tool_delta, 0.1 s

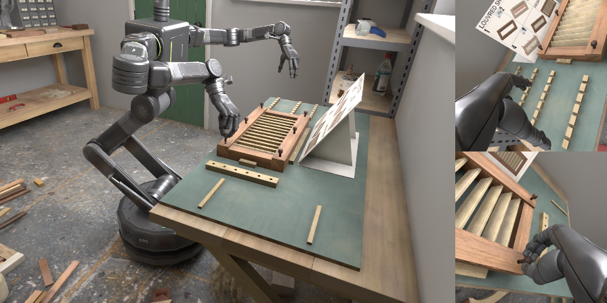R 19 455 990, -11 99 -11, 79 2 -62, 8, tips 16 33 124, 24 56 125, 6 55 126, -10 43 56, -22 41 51. L 321 369 1580, 0 100 0, -44 0 90, 96, tips 15 12 123, 24 -106 124, 6 -106 125, -10 -40 66, -22 -39 60. Base. Camera 1333, 2 47 88, 100 -5 0

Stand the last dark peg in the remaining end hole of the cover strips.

R501500507501500500492t500509497i499498499m500494497r500499500l500500500 L500500500t500500500i500500500m500500500r500500499l500500500 B500500500
